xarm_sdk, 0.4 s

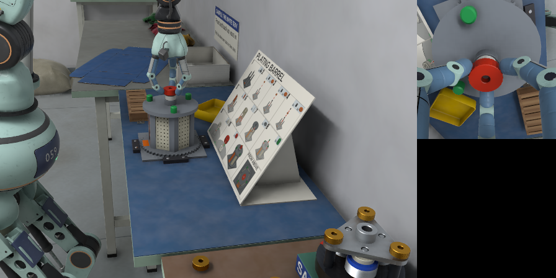R 382 57 171, 0 2 -100, -87 49 0, 34, tips 0 -26 147, 22 12 147, -20 12 147. Base. Camera 585 -1061 556, -8 90 -43, 99 10 3
arm.set_servo_cartesian([382.5, 57.0, 170.8, 179.7, 1.0, -119.4])
arm.set_gripper_position(203)
arm.move_thumb(0.0, -26.1, 147.0)
arm.move_index(22.1, 11.6, 146.9)
arm.move_middle(-20.4, 12.2, 147.1)
base.move(0.0, 0.0, 0.0)

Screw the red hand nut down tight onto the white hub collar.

arm.set_servo_cartesian([382.5, 57.1, 170.5, 179.3, 0.4, -169.0])
arm.set_gripper_position(91)
arm.move_thumb(0.0, -4.5, 137.2)
arm.move_index(-2.4, -1.5, 132.6)
arm.move_middle(4.1, -2.6, 131.8)
base.move(0.0, -0.1, 0.0)
